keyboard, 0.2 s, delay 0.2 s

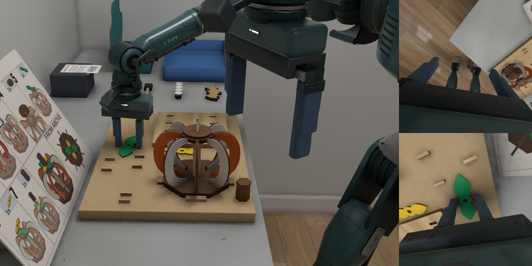R -156 527 1012, -1 100 -1, -99 -1 14, 40. L 78 224 484, 0 100 0, -50 0 87, 110. Base. Camera 563, 1 44 90, 100 -2 0

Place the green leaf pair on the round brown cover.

R> x38
